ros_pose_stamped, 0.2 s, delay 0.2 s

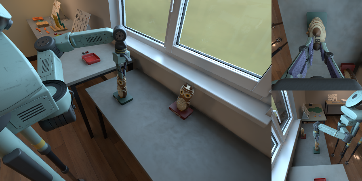R 646 98 219, 0 0 -100, 99 -16 0, 16. Base. Camera 186 -438 697, 55 51 -66, 68 -73 1
pose: {position: {x: 0.6463, y: 0.0984, z: 0.2192}, orientation: {x: -0.762, y: -0.648, z: 0.001, w: 0.001}}
gripper: {position: 0.0165}
base: {forward: 0.0000, left: 0.0000, turn_left: 0.000}

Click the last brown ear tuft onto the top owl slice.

pose: {position: {x: 0.6462, y: 0.0985, z: 0.2215}, orientation: {x: -0.762, y: -0.648, z: 0.001, w: 0.001}}
gripper: {position: 0.0295}
base: {forward: 0.0000, left: -0.0001, turn_left: 0.000}
